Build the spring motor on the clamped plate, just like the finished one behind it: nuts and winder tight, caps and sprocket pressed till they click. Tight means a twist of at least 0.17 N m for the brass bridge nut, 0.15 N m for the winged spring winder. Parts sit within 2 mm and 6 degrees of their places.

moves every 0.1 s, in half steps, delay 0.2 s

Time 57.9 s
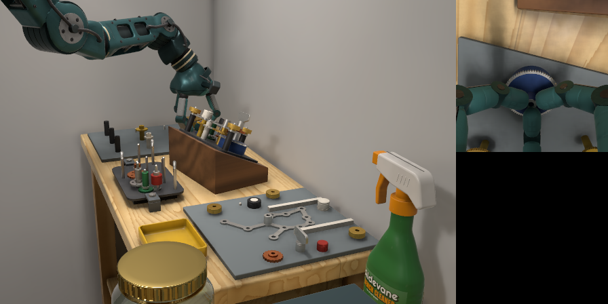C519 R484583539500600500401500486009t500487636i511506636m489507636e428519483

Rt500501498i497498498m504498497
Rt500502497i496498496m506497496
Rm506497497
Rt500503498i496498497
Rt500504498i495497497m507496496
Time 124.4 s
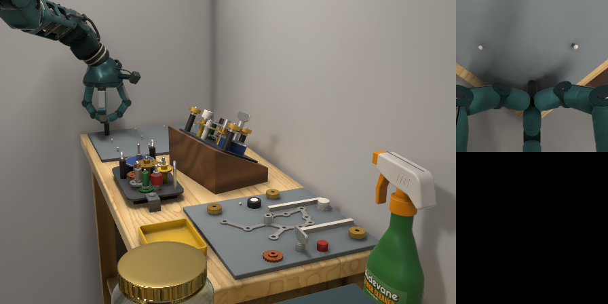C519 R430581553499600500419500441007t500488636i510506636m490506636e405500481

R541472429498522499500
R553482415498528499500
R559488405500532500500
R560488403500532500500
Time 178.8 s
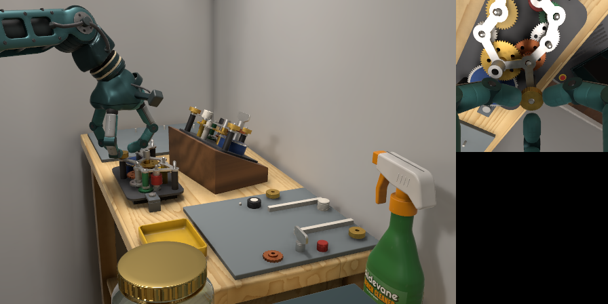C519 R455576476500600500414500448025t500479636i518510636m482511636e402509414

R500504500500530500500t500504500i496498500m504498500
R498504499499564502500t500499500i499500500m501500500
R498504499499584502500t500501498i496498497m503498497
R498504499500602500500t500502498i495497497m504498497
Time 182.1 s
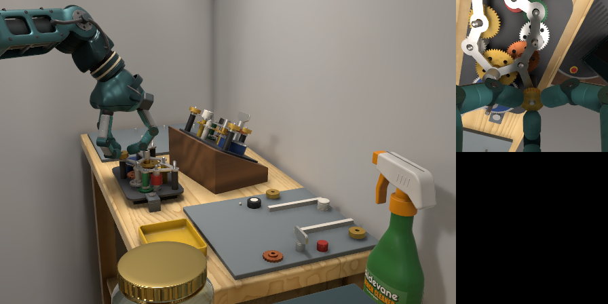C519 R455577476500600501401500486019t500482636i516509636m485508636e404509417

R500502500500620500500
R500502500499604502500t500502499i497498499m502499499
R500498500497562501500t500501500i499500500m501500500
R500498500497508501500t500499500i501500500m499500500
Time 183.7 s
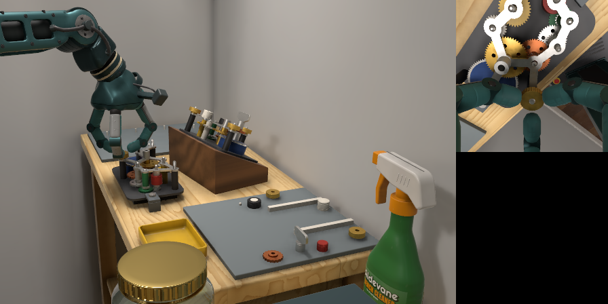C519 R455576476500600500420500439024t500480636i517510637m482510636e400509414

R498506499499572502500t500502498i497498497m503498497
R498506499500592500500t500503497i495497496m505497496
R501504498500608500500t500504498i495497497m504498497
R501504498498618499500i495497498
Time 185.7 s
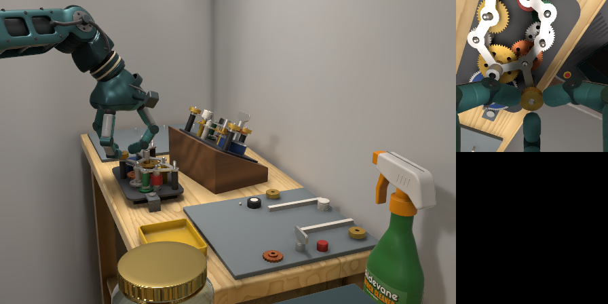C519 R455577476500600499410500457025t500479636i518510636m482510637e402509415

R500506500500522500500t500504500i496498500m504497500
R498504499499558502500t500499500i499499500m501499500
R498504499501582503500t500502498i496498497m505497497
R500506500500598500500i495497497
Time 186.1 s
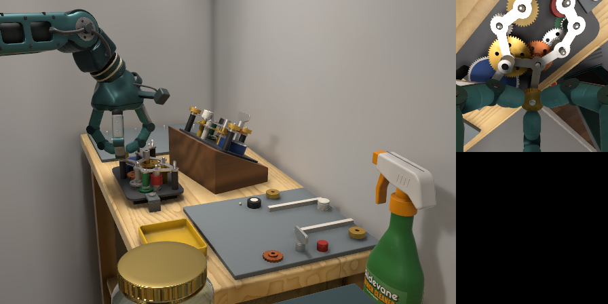C519 R455577476501600500420501440019t500483637i516509637m485509637e401509414

R501504498500612500500
R501504498498620499500i496497498
R501504498498622499500m504498497
R501504498498620499500
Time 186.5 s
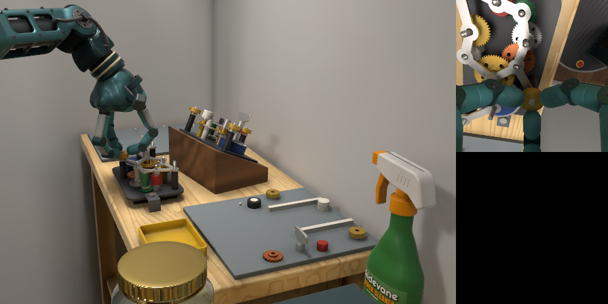C519 R455577476500600501400500501019t500482636i516509636m485508636e406510419

R501502498500612500500t500502499i497498498m503498498
R501500498498574499500t500501500i499499500m501499500
R500498500497524501500t500499500i501500500m499500500
R500498500497460501500t500498500i501501500m499501500
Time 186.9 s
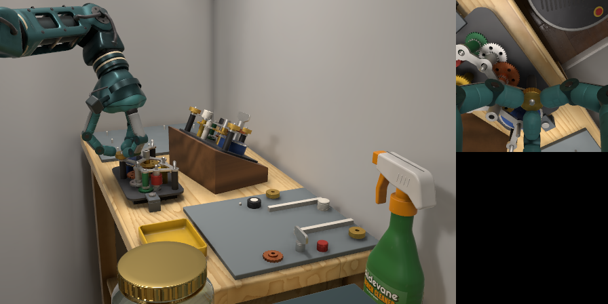C519 R455577476500600501433499574019t500482636i516509636m485509636e412510431

R501498498500412500500t500497500i502501500m498501500
R499498497501388498500i502501500m497502500
R499498497501384498500
R498500499500382500500
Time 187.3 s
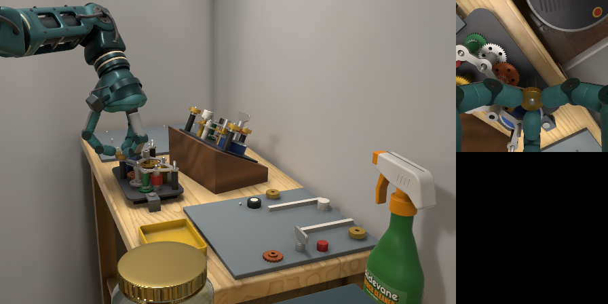C519 R456577476500600500421500561021t500480636i517510636m484509636e411510429

R500500500500384500500
R502500501501396498500
R503500499501410498500
R501500498501426498500t500505500i497498500m503498500
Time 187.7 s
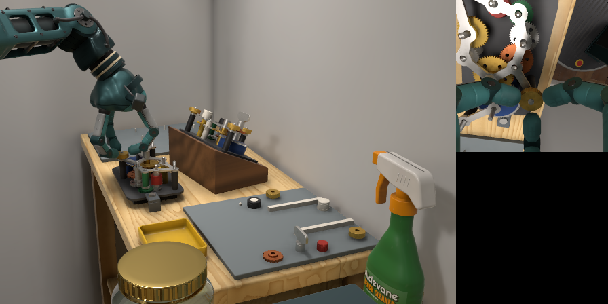C519 R455577476499600499402499483025t500479636i518510636m482510636e404509417

R501502498501456498500t500506500i496498500m504498500
R500504500501494498500i496498500m504498500
R500504500500536500500t500499500i496498500m504498500
R498504499499568502500t500500499i498499498m502499498
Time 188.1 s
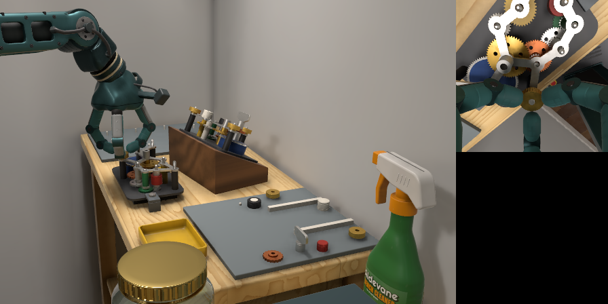C519 R455577476500600500423500436020t500482636i516509636m484509636e400509414

R498504499499590502500t500502498i495497497m504497497
R500504500500604500500
R502504501501614498500
R502504501498620499500
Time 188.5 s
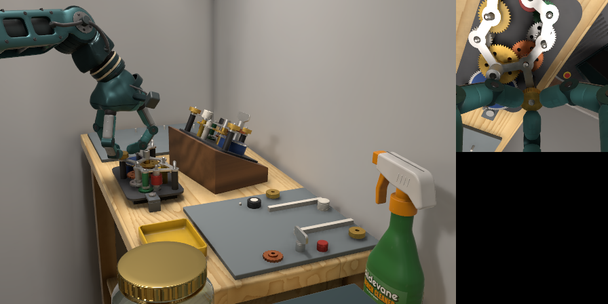C519 R455577476500600500404500471019t500482636i515509636m485509636e403509416

R502502501498622499500t500504498
R502502501498620499500i495497497m505497497
R501502498498598499500
R501502498498556499500t500505498i494496496m506496496
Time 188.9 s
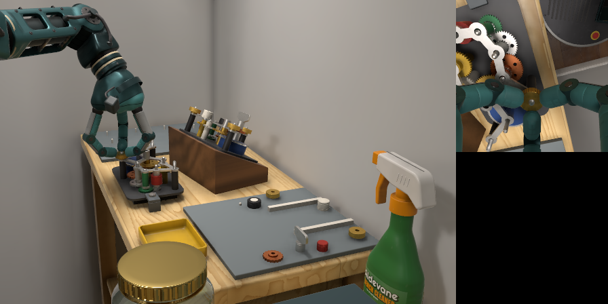C519 R455577476500600501413500549019t500482636i515509636m485509636e410510426

Rt500506497i493495495m507496495
hold
Ri492495495m508495495
Rt500504498i495497497m504497497
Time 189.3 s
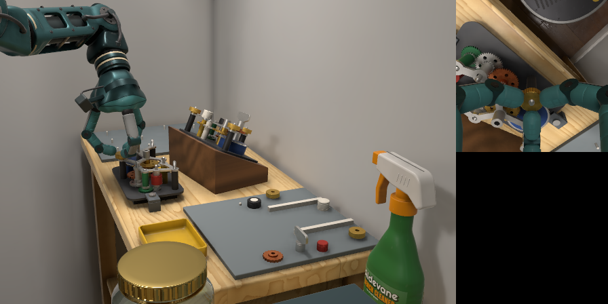C519 R455577476501600500443500582019t500482636i515509636m485509636e414509433

R501498498t500501500i499500500m501500500
R501498498500480500500t500499500i501500500m499500500
R500498500500438500500t500498500i502501500m498501500
R500498500500400500500t500497500i502501500m497502500
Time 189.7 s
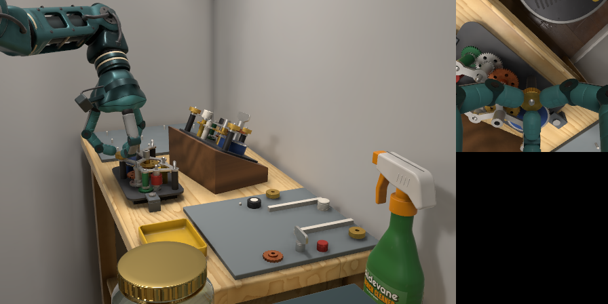C519 R455577476501600500442500582019t500482636i515509636m485509636e414509433

R501498498500386500500i502501500
R499500497500384500500
R499500497501382498500
R500500500501388498500
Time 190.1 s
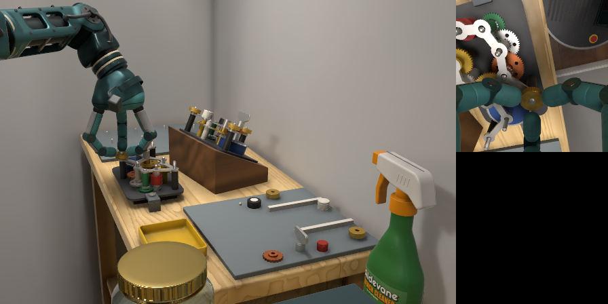C519 R455576476499600500404499526024t500479636i517510636m482510636e409510424

R500500500501402498500
R500500500501412498500t500501500
R503500499501436498500t500506500i496498500m504498500
R503504499501470498500
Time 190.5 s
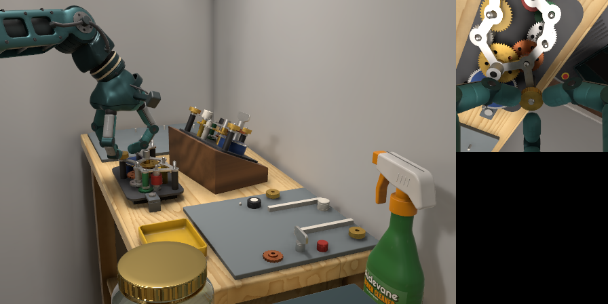C519 R455577476500600500412500453025t500479636i518510636m482510636e402509415

R500506500500512500500i496498500m504498500
R498504499499552502500t500499500i499500500
R498504499499576502500t500501499i496498498m503498498
R498506499500596500500t500503497i494497496m505497496
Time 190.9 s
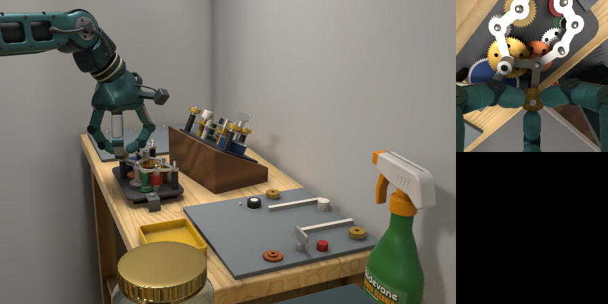C519 R456577476501600500418501443019t500483637i516509637m485509637e400509414

R500504500500610500500t500503498i495497497m504498497
R500504500500618500500
R500504500498620499500
R500504500498620499500
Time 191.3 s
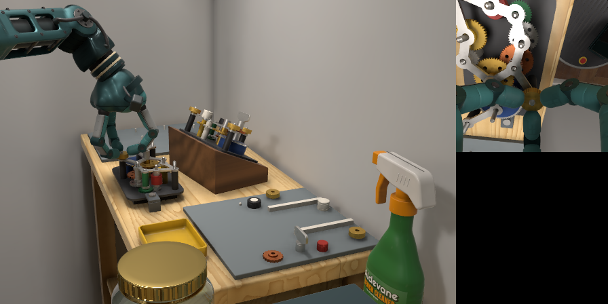C519 R455577476500600501400500508019t500482636i516509636m485509636e405509418

R500502500498618499500t500503499i496497498m503498498
R500500500500584500500t500501499i498499499m501499499
R500498500497536501500t500499500i501500500m499500500
R500498500498472499500
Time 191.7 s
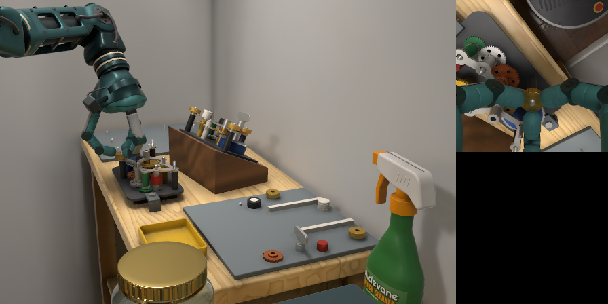C519 R456577476501600501437500577019t500482636i516509636m485509636e412510430

R500498500498420499500t500498500i502501500m498501500
R499498497500390500500t500498500i502501500m498501500
R499498497500384500500m497502500
R499500497500384500500
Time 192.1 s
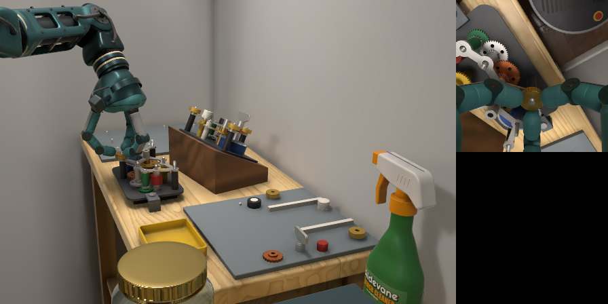C519 R455577476500600500417500556021t500481636i517510636m484509636e411510429

R500500500501384498500t500499500
R500500500501394498500
R501500498501406498500
R501500498501420498500t500503500i498499500m502499500
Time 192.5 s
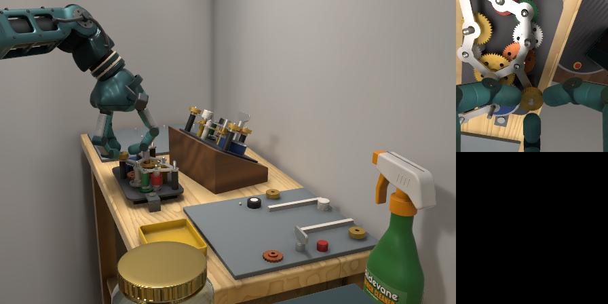C519 R455577476500600500403500477025t500479636i518510636m482511636e405509417

R503502499501450498500t500505500i496498500m504498500
R502504501500486500500
R500504500499528502500t500504500i496498500m504498500
R498504499500562500500t500498500i499500500m504498500
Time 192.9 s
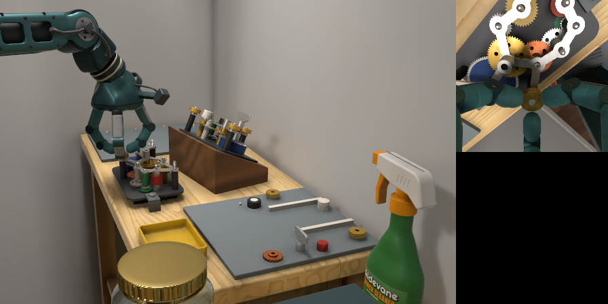C519 R455577476501600500423501436020t500482636i516509636m484510636e400509414

R498504499500584500500t500500499i497498498m502499498
R498504499500602500500t500502498i495497497m504498497
R503504499500614500500
R503504499500620500500t500504498
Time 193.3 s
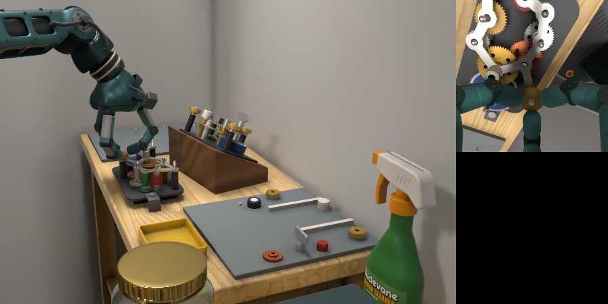C519 R455577476500600500403500475019t500481636i516509636m485509636e403509415

R503504499498622499500i495497497m504497497
R501502498498622499500t500505498i494496497m505497497
R501502498498606499500t500503499i496497498m504498498
R501500498497564501500t500501500i499499500m501499500
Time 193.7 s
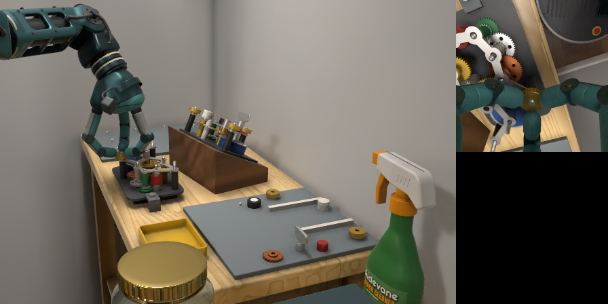C519 R455577476501600501416500555019t500482636i516509636m485509636e409510425

R500498500497512501500t500499500i501500500m499500500
R500498500500450500500t500498500i502501500m499501500
R500498500500406500500t500497500m498501500
R499498497500386500500i502501500m498501500
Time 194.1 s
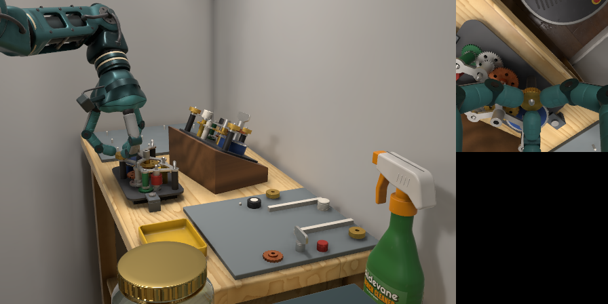C519 R455577476500600500437500578020t500481636i516509636m485509636e413509432

R501500498500384500500t500499500m498501500
R501500498500384500500
R500500500501388498500
R500500500501398498500
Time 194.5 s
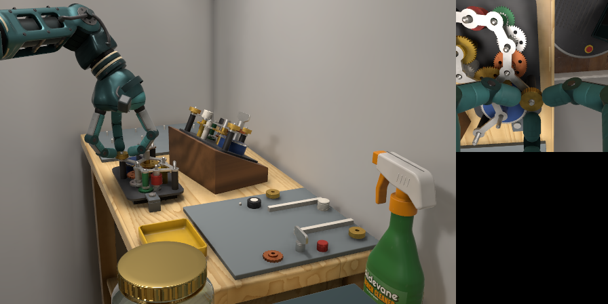C519 R455577476499600500400499510025t500479636i518510636m483510636e407510422

R501500498501410498500
R503500499501430498500t500505500i496497500m504498500
R503502499501462498500
R500504500500502500500t500505500m504498500
